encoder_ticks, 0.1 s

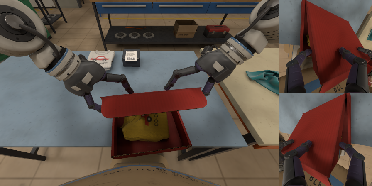R joints 140 43 -118 126 -40 35 -74, 311 -130 215, -5 51 -86, -16 -85 -49, 76, tips 0 -47 147, 0 46 146. L joints 139 33 -107 135 -40 19 -41, 286 67 215, 9 -49 -87, 37 -79 48, 76, tips 0 47 146, 0 -46 146. Torso joints 422. Base. Head 0 52. Camera 103 0 484, 61 0 -79, 0 -100 0
3639,2540,708,3478,1596,2444,1211,76,0,-47,147,0,46,146,3626,2425,832,3583,1596,2259,1577,76,0,47,146,0,-46,146,422,0,0,2048,2047,2639

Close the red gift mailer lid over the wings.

3637,2544,707,3485,1597,2438,1211,62,0,-46,147,0,43,147,3623,2422,833,3588,1597,2251,1582,62,0,45,147,0,-42,146,422,0,0,2048,2047,2639
